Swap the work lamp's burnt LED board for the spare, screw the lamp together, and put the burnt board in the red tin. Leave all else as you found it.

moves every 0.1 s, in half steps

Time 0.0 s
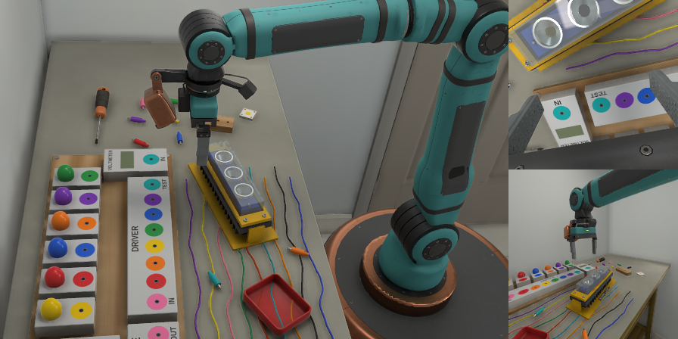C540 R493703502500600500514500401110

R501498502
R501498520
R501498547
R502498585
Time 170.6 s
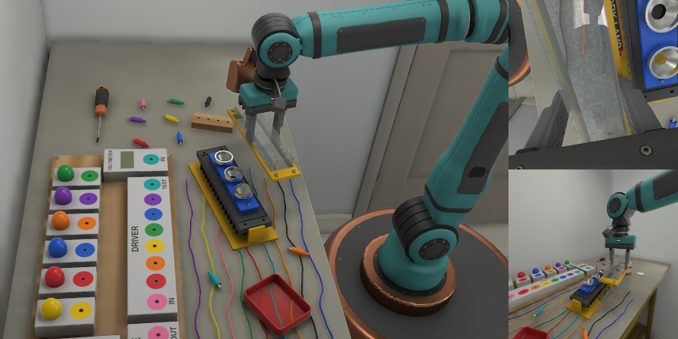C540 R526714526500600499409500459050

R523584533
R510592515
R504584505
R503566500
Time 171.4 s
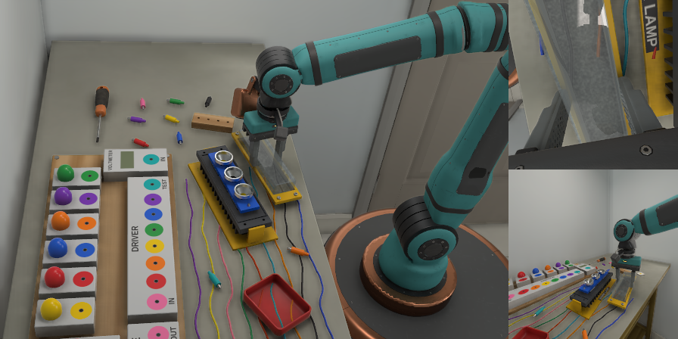C540 R529734530500600500409500459050

hold
R502510499
R502522499
R503522500
R501510502
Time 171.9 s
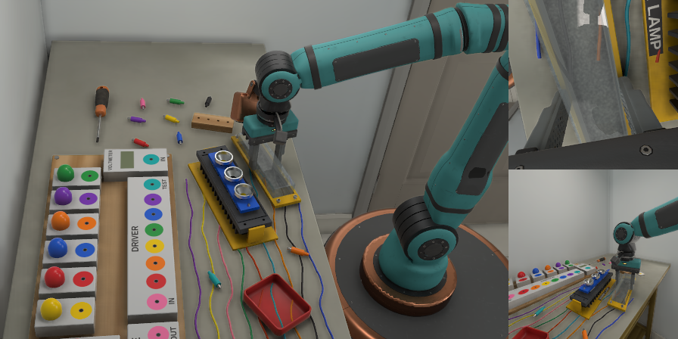C540 R529737530500600500409500459050

R501500502
hold
hold
hold
R503500500500500500516
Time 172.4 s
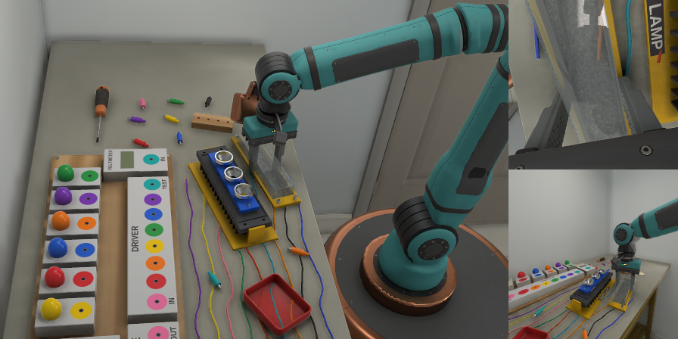C540 R529737530500600500409500459050

hold
hold
hold
R500484500
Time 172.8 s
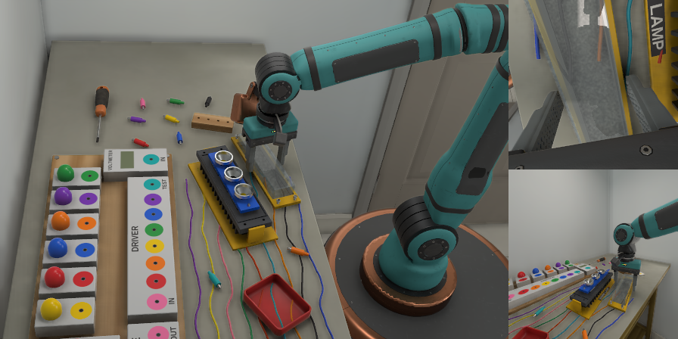C540 R529738530500600500409500459066

R500462500
R500434500
R503410500
R495402488
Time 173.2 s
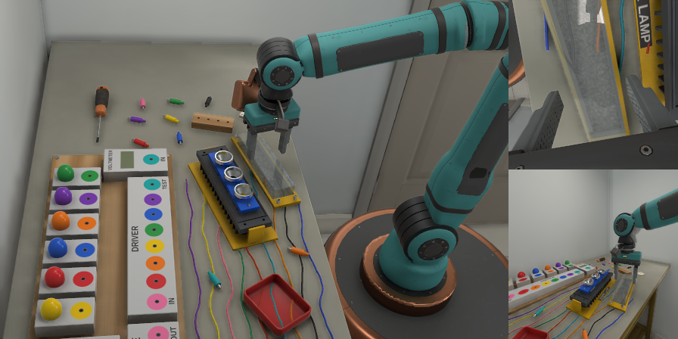C540 R529727530500600500409500459066

R482404470
R463424445500500500492
R446450420
R436474405
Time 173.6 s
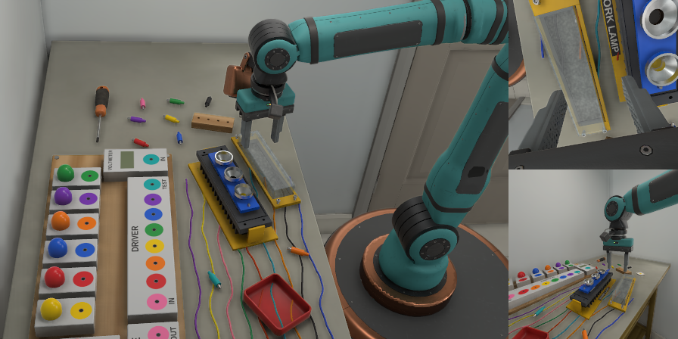C540 R524715523500600500409500460058

R432488397
R439494408
R450496424
R467496449
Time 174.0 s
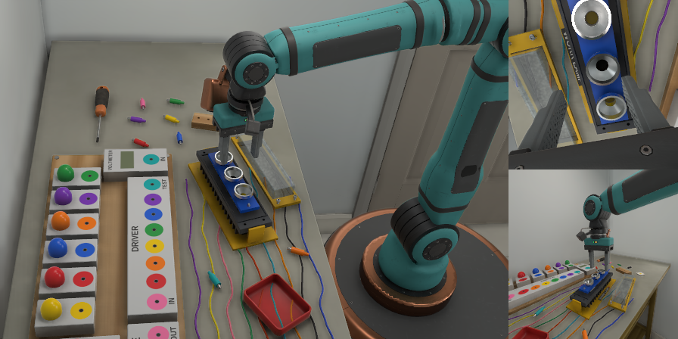C540 R512714506500600500409501460058

R485496473
hold
hold
hold
hold
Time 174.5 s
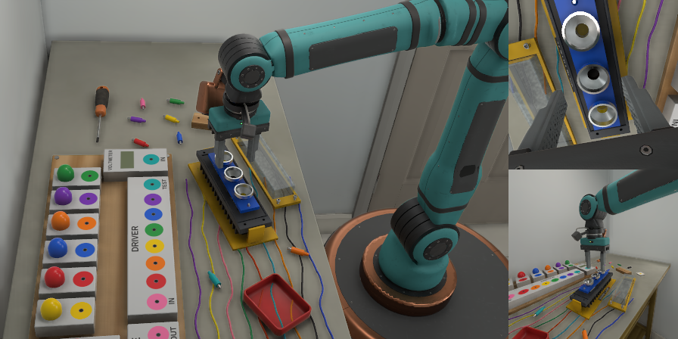C540 R511714504500600500409500459058

R501518502
R501538502
R501558502
R501562502
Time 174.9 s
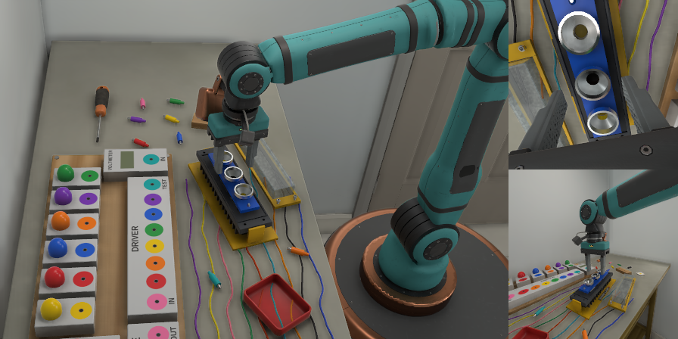C540 R511719504500600500409500459058

R501552502
R503538500
R503520500
R503508500
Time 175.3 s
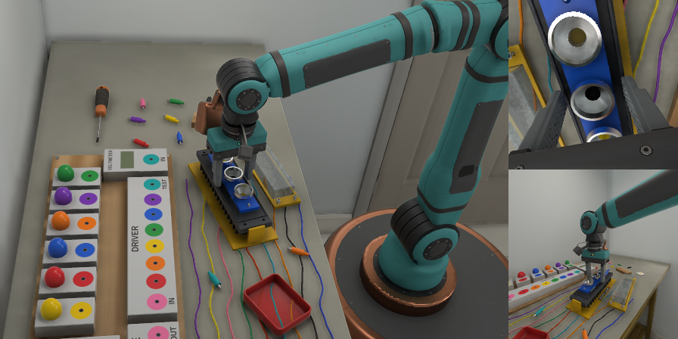C540 R511727504500600500409500459058

hold
R501498502500500500460
R501498502500500500460
R501498502500500500460
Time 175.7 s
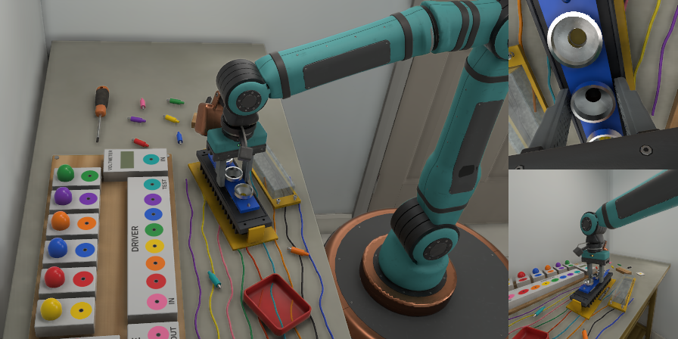C540 R511727504500600500409500459040

R501498502500500500490
R503498500500500500490
R503498500500500500490
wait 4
R500492500
R500486500
R500478500
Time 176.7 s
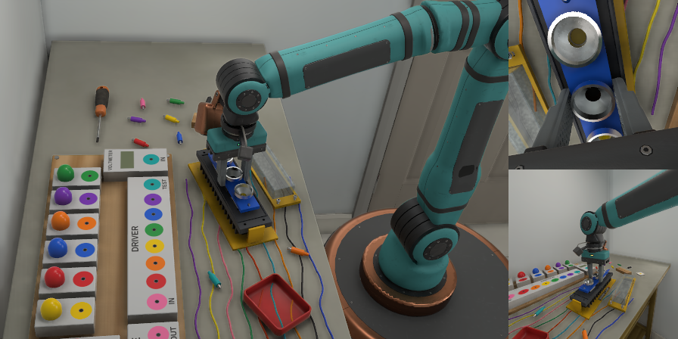C540 R511727504500600500409500459040

R503474500
R503470500
R501470502
R501478502
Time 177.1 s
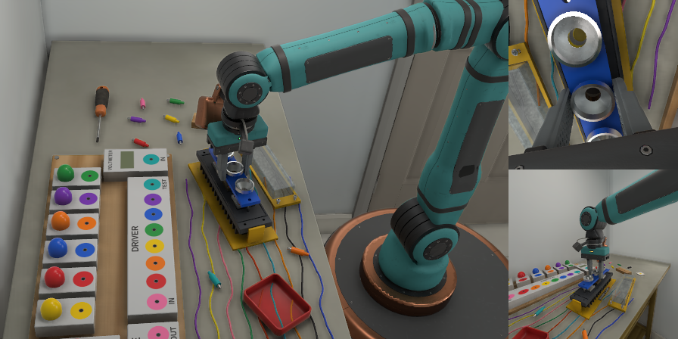C540 R511722504500600500409500459040

hold
hold
hold
R503488521
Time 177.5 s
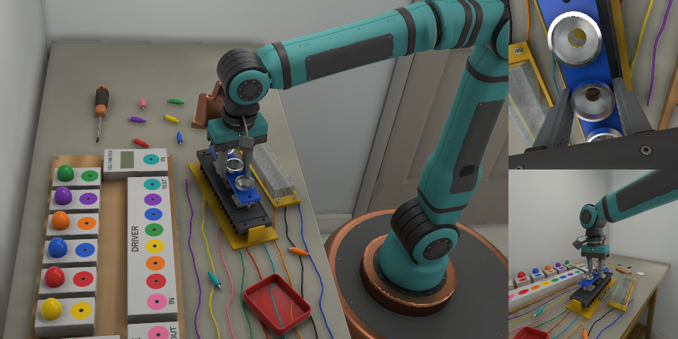C540 R511721504500600500409500459040

R504482544
R503482580
R502490607
R502496625
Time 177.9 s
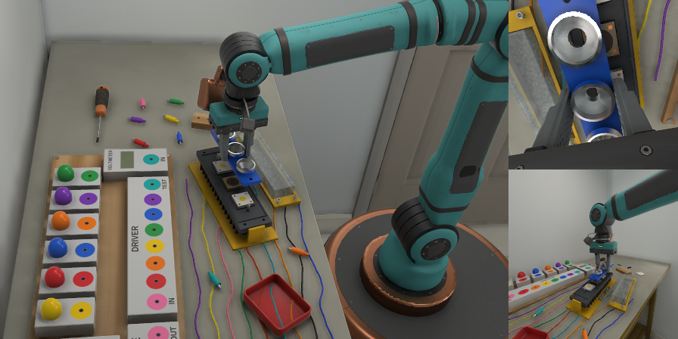C540 R511719517501600499409500459040

R503498632501500502500
R504498634
R504498634
R504498634
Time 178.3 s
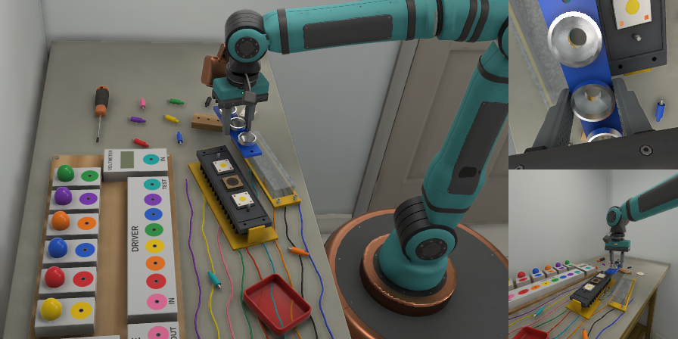C540 R511719539500600499409500460040

R504500634
R504500634
R504500634
R503498635
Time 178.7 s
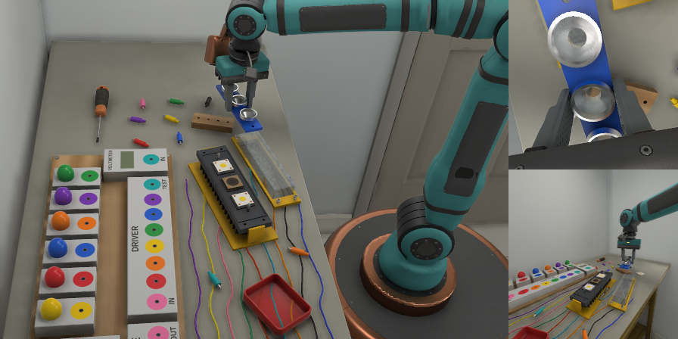C540 R512719562500600499409500460040

R502498633
R503498632
R503498632
R504498634
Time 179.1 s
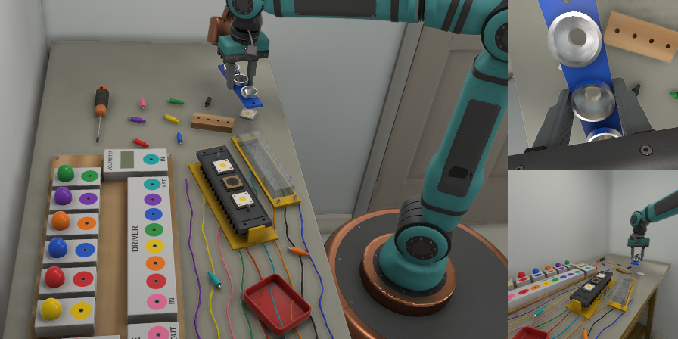C540 R512719581500600499409500460040

R503500635
R504500634
R503500632
R504508626
